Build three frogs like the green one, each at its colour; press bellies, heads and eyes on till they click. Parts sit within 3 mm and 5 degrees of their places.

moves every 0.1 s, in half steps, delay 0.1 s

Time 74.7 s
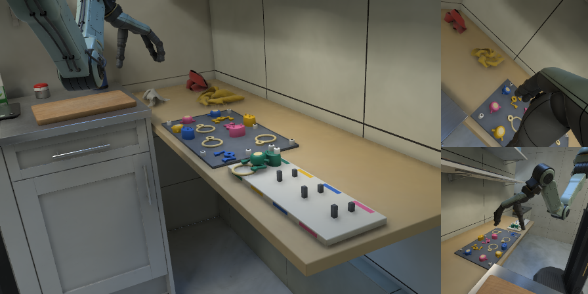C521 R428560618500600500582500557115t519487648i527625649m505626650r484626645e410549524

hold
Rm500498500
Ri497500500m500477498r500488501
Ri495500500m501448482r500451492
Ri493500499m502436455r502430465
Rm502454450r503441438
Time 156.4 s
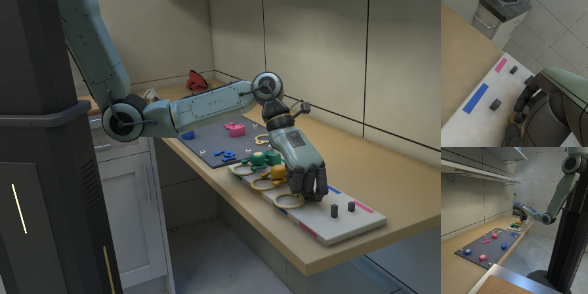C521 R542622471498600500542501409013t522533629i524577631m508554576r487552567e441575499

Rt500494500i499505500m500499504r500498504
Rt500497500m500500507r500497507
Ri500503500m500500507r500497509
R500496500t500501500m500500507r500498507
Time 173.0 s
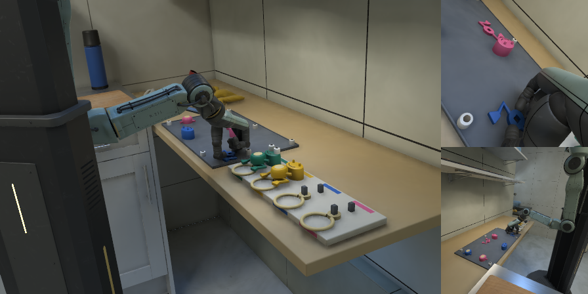C521 R500625549500600500568500573015t522533629i523580631m508552589r487549579e402577495

Rt501502498i501496498m500500499r500500499
R497502498t501506497i501493497m500500496r500500496
R500490497t501509496i502490496
R502468494t500507498i501493498m500500496r500500496
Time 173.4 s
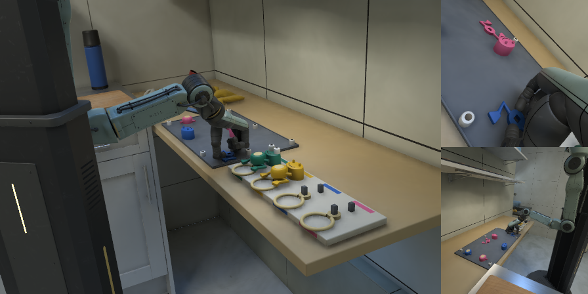C521 R499625548499600499568501573013t523533628i523579630m508553587r487549577e402577495

R508450486t500508498i501492498m500500496r500500497
R521440464t500509497m500500496r500500497
R533440440500502500500t501510496i502491497m500500496r500501497
R543450423i502490496m500500496r500501497
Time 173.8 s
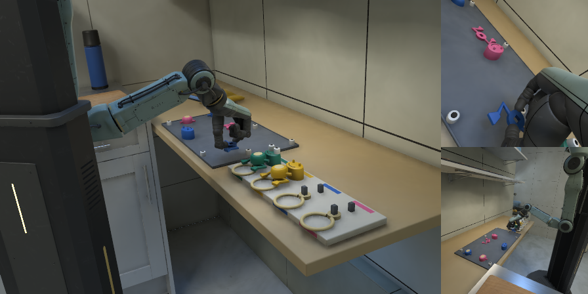C521 R502616544499600499568501573013t522533629i523578630m508553582r487549573e404577497

R550466410t501511496i502489496m500500496r500501497
R554482404m500500497r500501497
R553494402499502502500m500501497
R551500404
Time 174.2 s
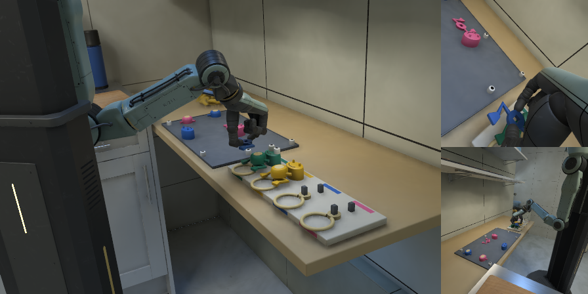C521 R513608523499600500569500572013t522533629i524578631m508553577r487551569e414578500

R551500404500502500500m500501499r500501499
R553500402
R553500402
R553500405
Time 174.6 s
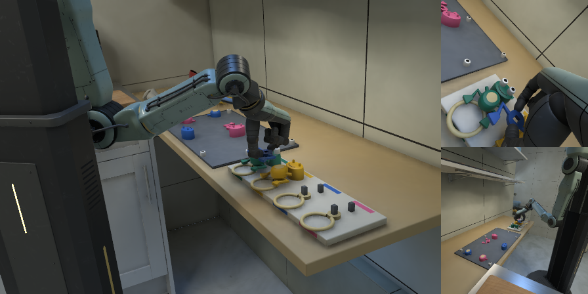C521 R525608501499600501570500572014t522533629i524578631m508554576r487552568e427577497

R552500407500502500500
R549500407
R546500412498502499500
R537510431
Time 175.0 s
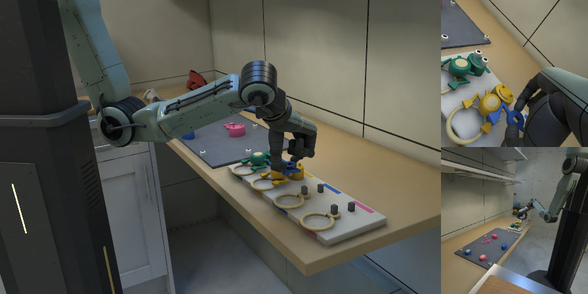C521 R535608483499600502570499571014t522533629i524578631m508554576r487552568e442574488

R527522453
R515526476
R503522492
R498512499
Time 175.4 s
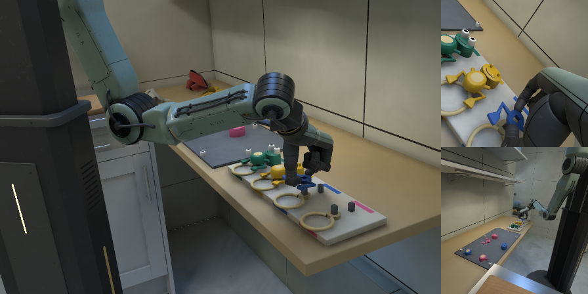C521 R542612471499600501571500571014t522533629i524578631m508554576r487552568e449571483

hold
R499500502
hold
hold
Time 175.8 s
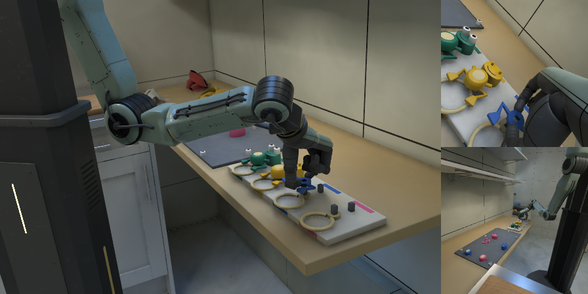C521 R541613471499600501571500571014t522533629i524578631m508554576r487552568e448571483

hold
R500504500496504502500
R502508501492506501500
R502508501
R502510501498502499500
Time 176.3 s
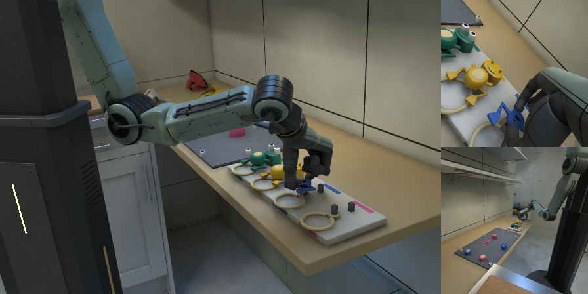C521 R541614471499600498572502569014t522533629i524578631m508554576r487552568e447571484

R500514500
R500518500
R500520500
R499518502
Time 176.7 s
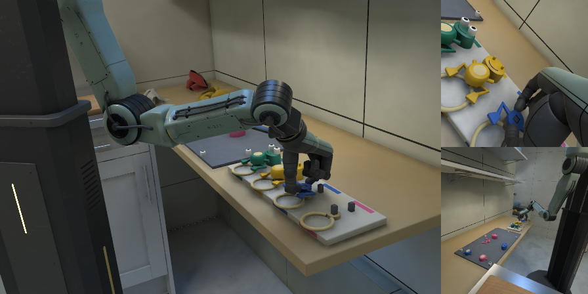C521 R542618471499600497573503568014t522533629i524578631m508554576r487552568e447572485

R499510502
hold
hold
Rt501506498i501495498
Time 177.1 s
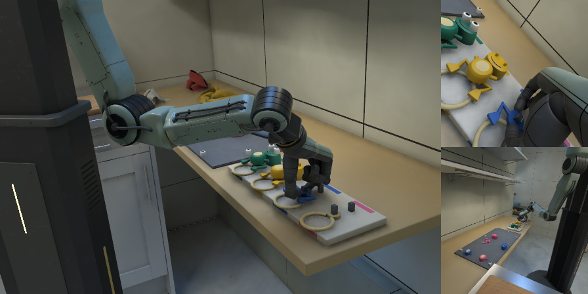C521 R542620471499600497573503568014t522533629i524578631m508554576r487552568e446572485

R500498500t500499500i500499500
Ri500501500
Rt500499500
Rt500499500i500501500
Rt500498500i500501500
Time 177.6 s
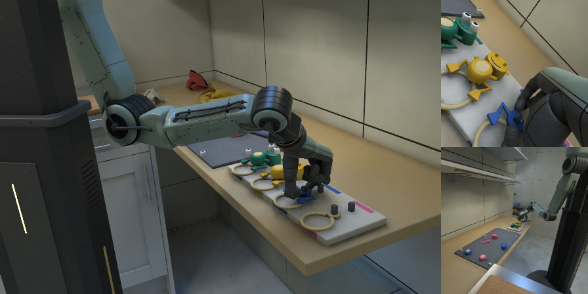C521 R542620471499600497573503568016t522532629i524579631m508554576r487552568e446572485

Rt500494501i499506500m500500501r500500501
Rt500495499i499506499m500499506r500498505
Rt500498499m500498509r500497508
Rm500498509r500497508
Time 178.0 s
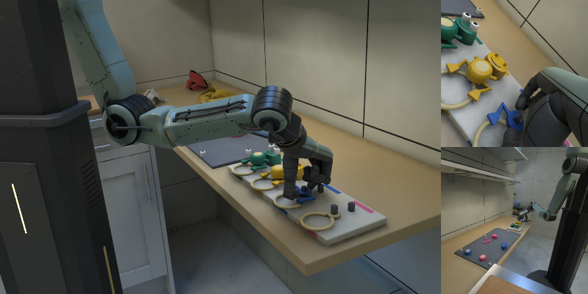C521 R542620471499600497573503568023t522527630i523584631m508553578r487551569e446572485

R499494502m500500507r500499506
R499484504t500499500m500501505r500500504
R494466518t500499500
R489448536
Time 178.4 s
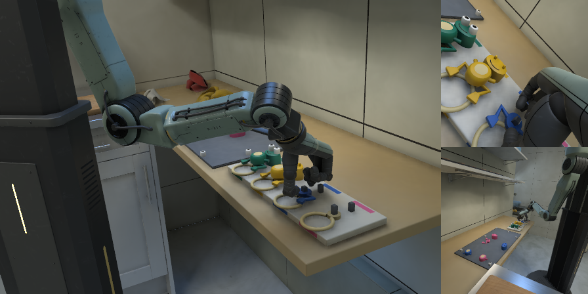C521 R541617472499600497573503568023t522527629i523586630m508552589r487548579e446572485

R483446562r500500501
R477456584
R471476595502498501500
R472490598502498501500
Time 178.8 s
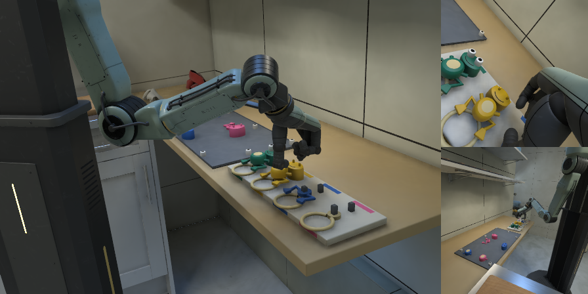C521 R538607485499600497573503568024t522526629i523586630m508553589r487548580e442574490

R473498599
R473500599
R471502599
R471500599503498500500
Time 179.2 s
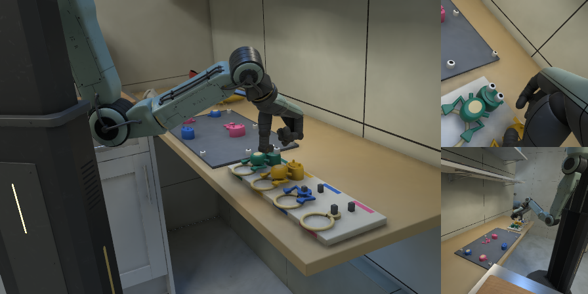C521 R531606510499600497573503569024t522526629i523586630m508553589r487548580e434576497

R471500599
R472500598
R473500599
R473500599
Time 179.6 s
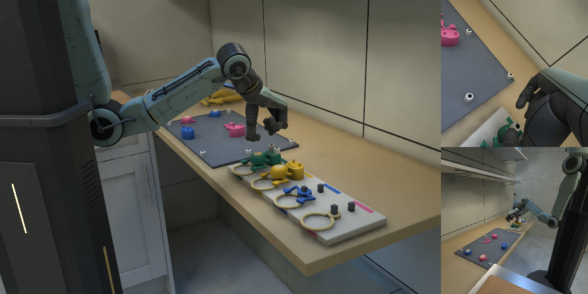C521 R524606532499600497572503569024t522526629i523586630m508553589r487548580e427577500

R472500598503498500500
R471500599
R472500601
R473500599
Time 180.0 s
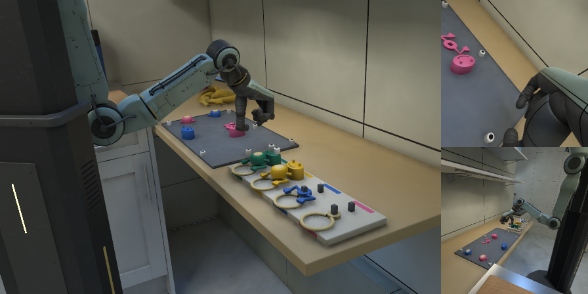C521 R518606554499600497572502570024t522526629i523586630m508553589r487548580e424577503

R472500598502498501500
R472500598
R473500599503498500500
R472500601
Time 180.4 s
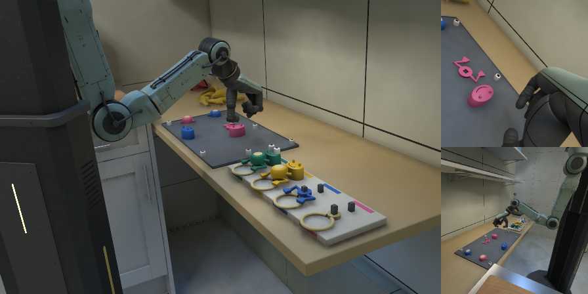C521 R512606576499600497571503570024t522526629i523586630m508553589r487548580e427577507

R472498601
R472502598
R474518592
R476534586503498500500
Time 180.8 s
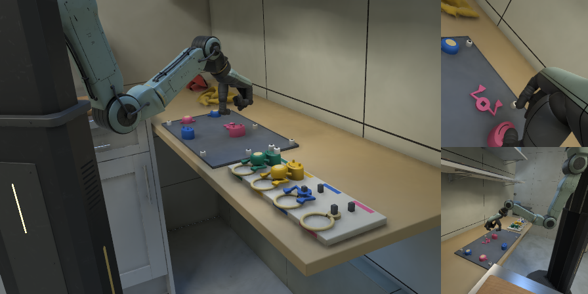C521 R506606596499600498571502571024t522526629i523586630m508553589r487548580e431576515

R482548563
R489556536
R496544517
R500526503
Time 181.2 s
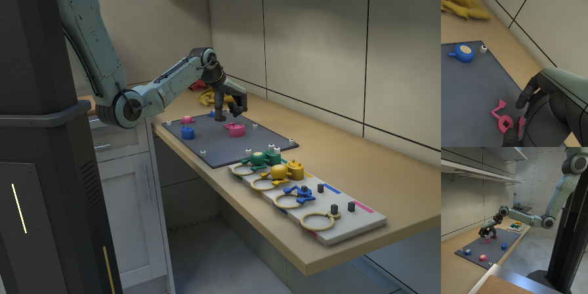C521 R502618611499600498570502571024t522526629i523586630m508553589r487548580e432574521

R501512498
hold
hold
R498512499
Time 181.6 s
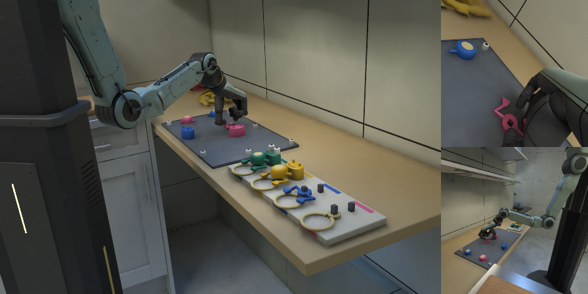C521 R502620611499600499570502571024t522526629i523586630m508553589r487548580e432574520

R498524499
R498528499
R500524500t500502500i500499500
R500516500t500505500i500495500
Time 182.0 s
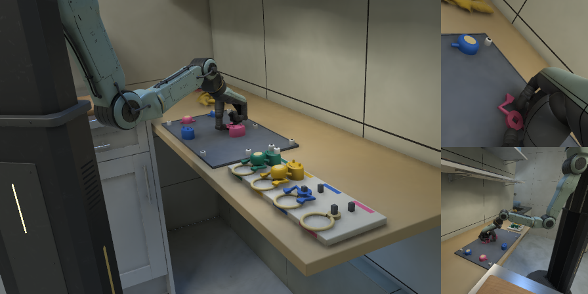C521 R502625611499600499570502571024t522526629i523586630m508553589r487548580e431575520

hold
R498506496499502502500t500504500
R498506496i500496501
Ri500496501
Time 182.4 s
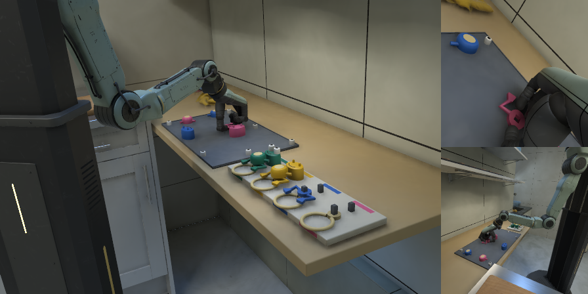C521 R502625611499600499571501571017t522531629i523582630m508553589r487548580e431575520

Rt500502500i500496501
Rt500503500i501495501
Rt500499500i500499500
Rt500502498i500496498m500500499r500500499
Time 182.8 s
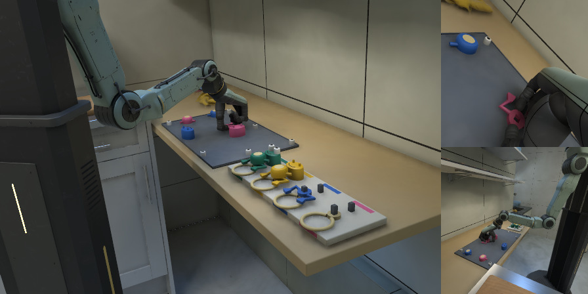C521 R502625611499600499571501571014t522533629i523580631m508553589r487548580e431575520

R497502498t501506497i501493497m500500496r500500496
R497492498t501509497i502491497
R498472499m500500496r500500496
R502454497500502500500t501510497i502490497m500500496r500500497
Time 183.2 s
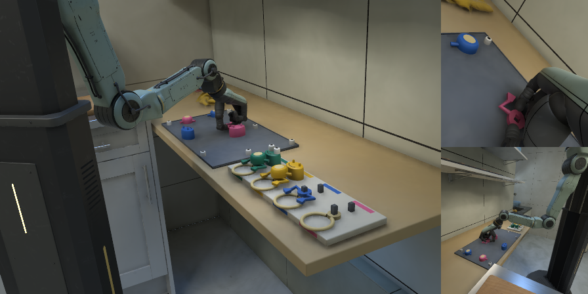C521 R502625611499600499571502571013t522533628i523579630m508553586r487548576e431575520

R513444492500508500500m500500496r500500497
R526446481500520500500i501490496m500500496r500500497
R544458465500536500500t501510496m500500496r500501497
R562472451500550500500
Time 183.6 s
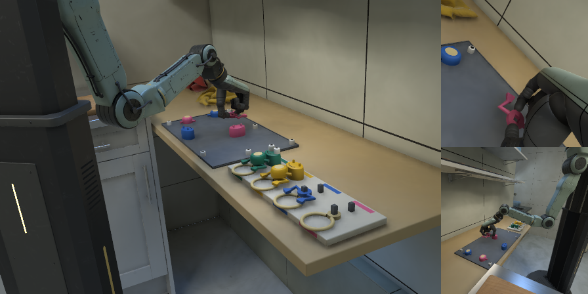C521 R506613608499600499578501562013t523534629i524579631m508553581r487549572e432574521

R573486436500558500500m500500497r500501497
R578498425497562500500
R578502418497564500500m500501498r500501498
R577500413498564499500
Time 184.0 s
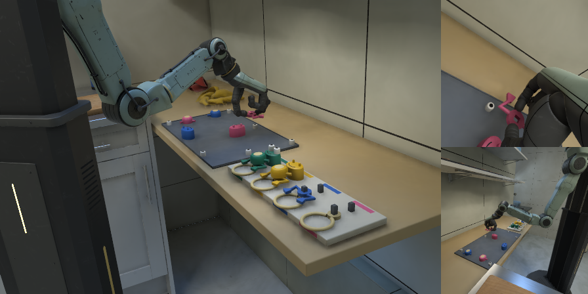C521 R522610593498600500598502522013t523534629i523579631m508553577r487550569e436573522

R577500403498564499500m500501499r500502499
R574500396498562499500
R572500389498562499500
R567500383498564499500
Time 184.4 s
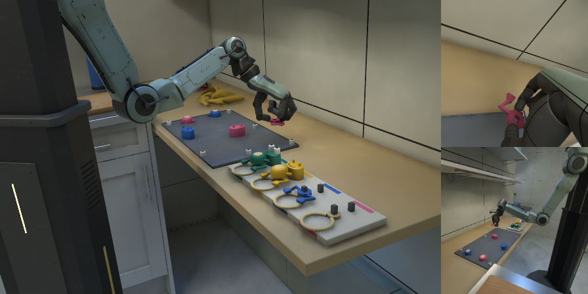C521 R539610571498600502596502474014t523534629i523579631m508554576r487552568e442572522

R560500378496564499500
R555502375496564499500
R550502368498564499500
R542500365497564500500
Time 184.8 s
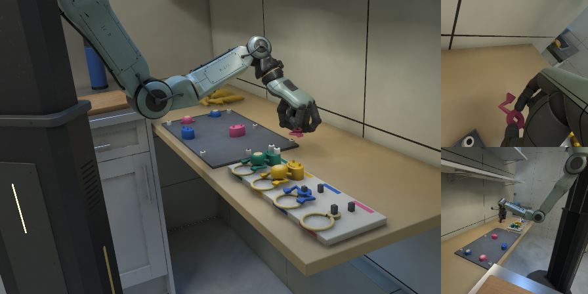C521 R552610544499600502572502431014t523534629i523579631m508554576r487552568e452569521

R533500364497564500500
R528500365497564500500
R519502366497562500500
R513500369497562500500
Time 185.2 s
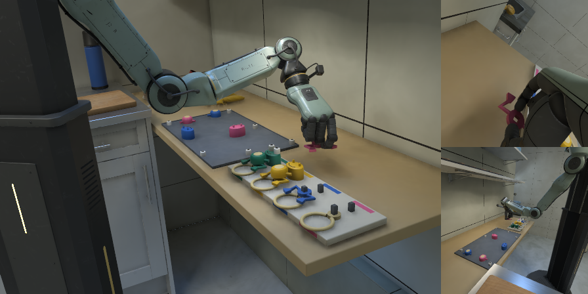C521 R559610514499600502531502405014t523534629i523579631m508554576r487552568e463565516

R504500370497564500500
R499500374499564502500
R494500378500564500500
R491500383498562499500
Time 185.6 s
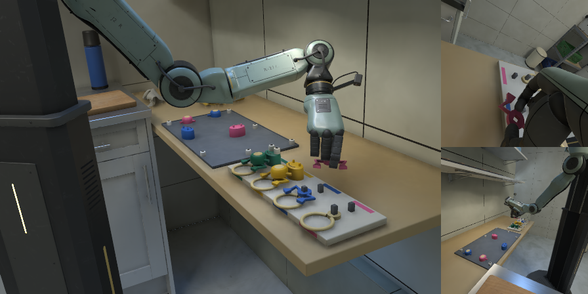C521 R560610489500600502489502401014t523534629i523579631m508554576r487552568e474559508

R486500389497562500500
R481498396499562502500
R478498403499560502500
R478500413499556502500
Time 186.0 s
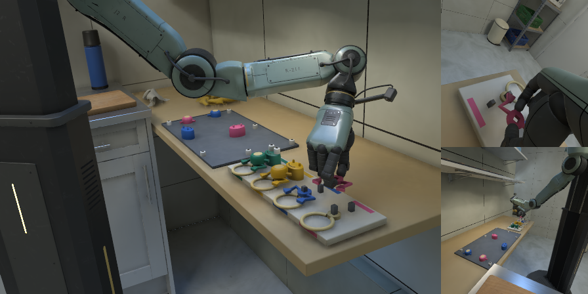C521 R557610461501600501439502421014t523534629i523579631m508554576r487552568e484551496

R482504433500546500500
R487508456500532500500
R492514480500516500500
R496516495
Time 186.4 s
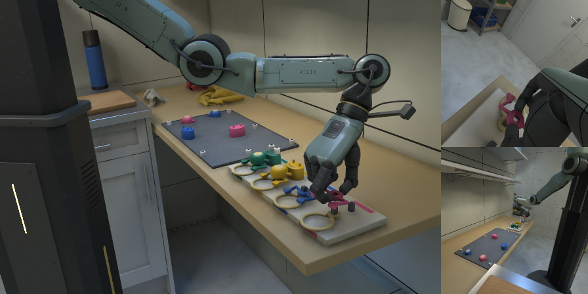C521 R553612448501600501417501444014t523534629i523579631m508554576r487552568e492542485

R497510500499500502500
hold
hold
hold
R500498500500500497500
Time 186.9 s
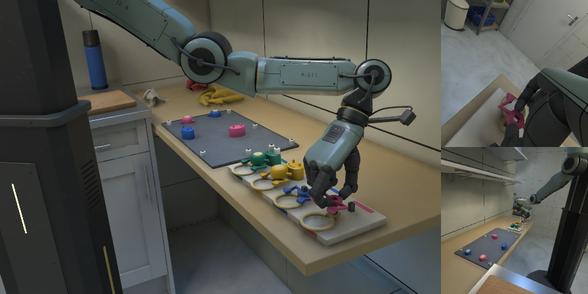C521 R553613448500600501417501444014t523534629i523579631m508554576r487552568e492541485

R502498501500498497500
R500502500498498499500
R500506500
R500512500
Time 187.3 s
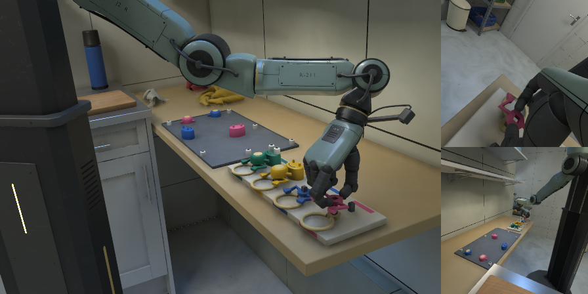C521 R553613448502600500417501444014t523534629i523579631m508554576r487552568e492542485

R500516500
R500518500
R500518500
R500512500
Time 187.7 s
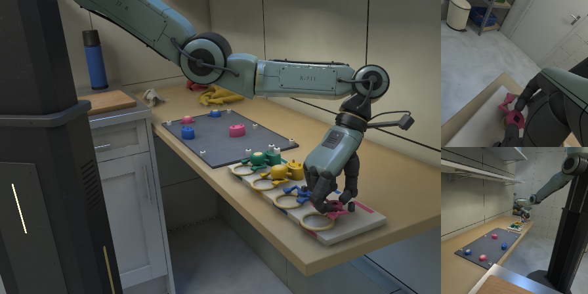C521 R553617448502600500417501444014t523534629i523579631m508554576r487552568e492541485

hold
hold
hold
R500498500t500505499i501494498
Rt500501500i500499500
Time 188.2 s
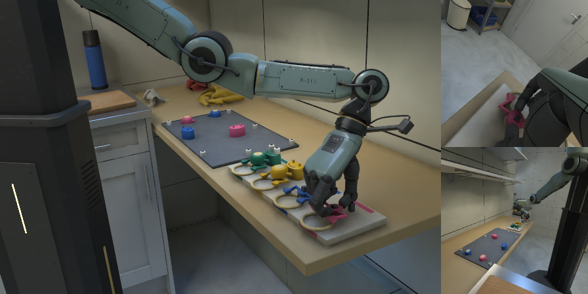C521 R553619448502600500417501444014t523534629i523579631m508554576r487552568e493540485

R500498500t500499500i500501500
hold
Rt500499500i500501500
Rt500498500i500501500
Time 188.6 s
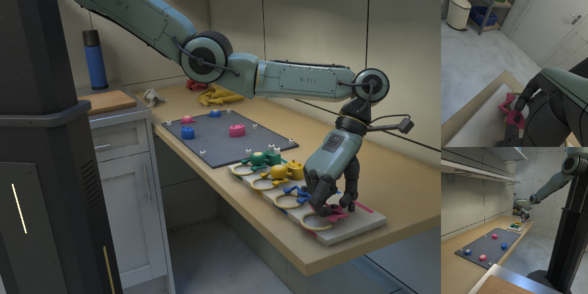C521 R553618448502600500417501444015t523533629i523580631m508554576r487552568e493540485

Rt500495500i499506500m500500501r500500501
Ri499505500m500499506r500498505
Rm500498509r500497508
R500498500m500498509r500497508
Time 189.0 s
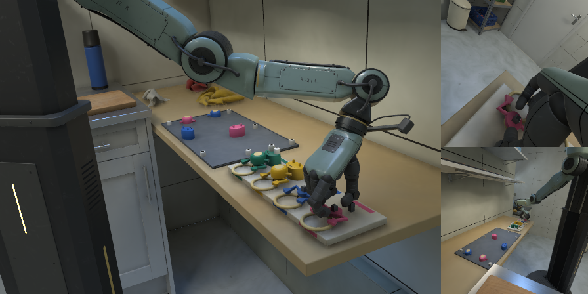C521 R553618448502600500417501444022t523528629i522585631m508554578r487551569e493540485

R500494500m500500507r500499506
R500488500r500500504
R502476501m500501503
R503464500500498500500
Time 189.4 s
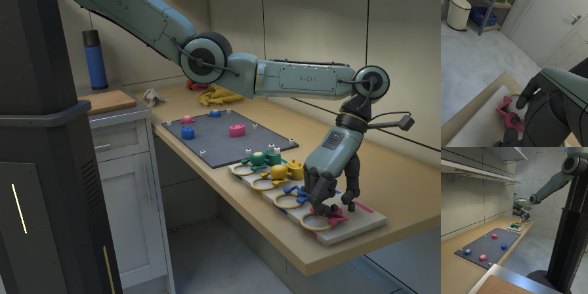C521 R553617448502600500417501444022t523527629i522585631m508552588r487549578e492541485

R507460497499496502500
R508464496
R507478497499498502500
R504492498
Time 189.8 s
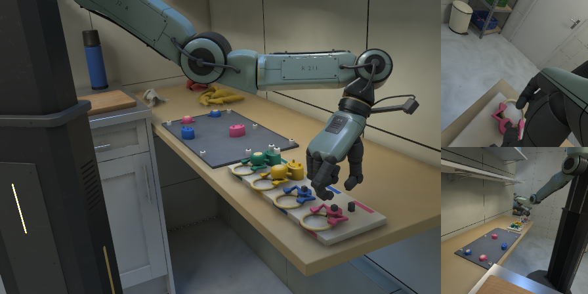C521 R554609447501600499418501442023t523527629i522585631m508553589r487549579e492541485

hold
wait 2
Rt500499501i500501502
Rt500494509i498509511
Rt500480519i497524518
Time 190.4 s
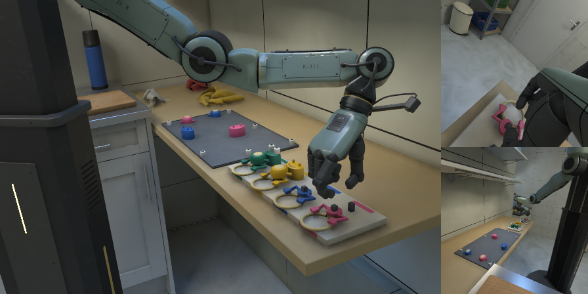C521 R555608447501600499419500442023t523527629i522586631m508553589r487549579e493540485

Rt501468517i498531514
Rt500469509i500524506
Rt497481501
Rt496492499i500506499
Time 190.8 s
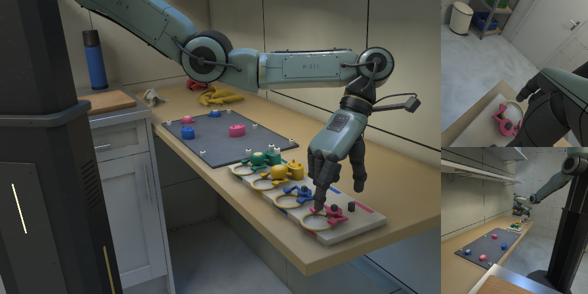C521 R555608447501600499419500442071t523496649i519619650m508553589r487549579e493540485

Rt497497499
hold
R503496502500496500500t500503501i500495501
R508488506500490500500t500508501i500491501
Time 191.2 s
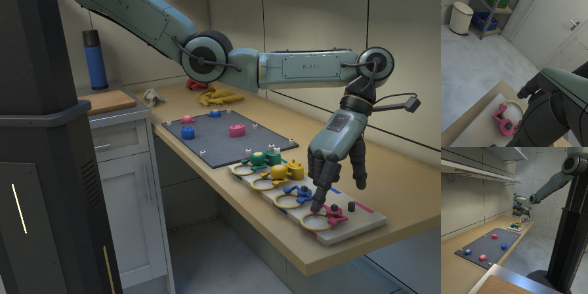C521 R555608447501600499419500442082t519488648i519624649m508553589r487549579e493540485

R515488520499480502500t500511501i500490501
R519494543500468500500t500511500i500491499
R523498568500454500500t500510499i500492499
R530500585500442500500t500510500i500491500
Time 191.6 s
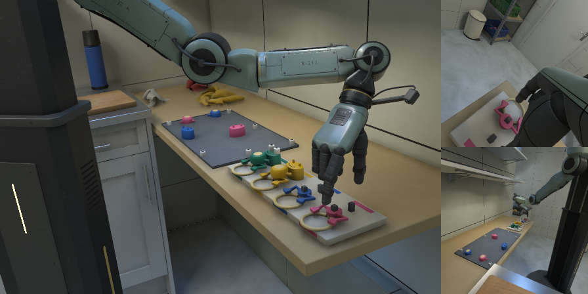C521 R557606450500600499426500433066t520497649i520613650m508553589r487549579e491543489

R532500597500438500500t500510500i500490500
R532500604501436498500t500511500i500489500
R529500611501434498500t500510500i500495500
R525500616500434500500t500503500i500495500
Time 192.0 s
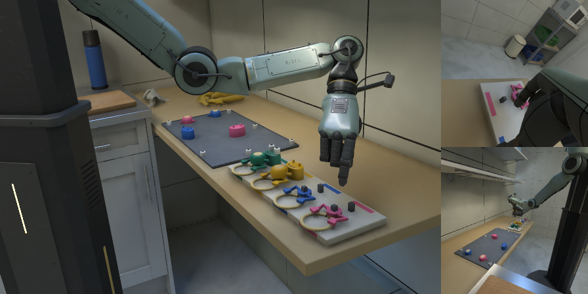C521 R565606473500600500469500405045t520512649i520599650m508553589r487549579e484551501

R520500623500434500500t500503500i500496500
R516500629501434498500t500499500i500499500
R508502636501436498500t500505500i500495500m500500499
R500502640501436498500t500501500i500499500m500499500
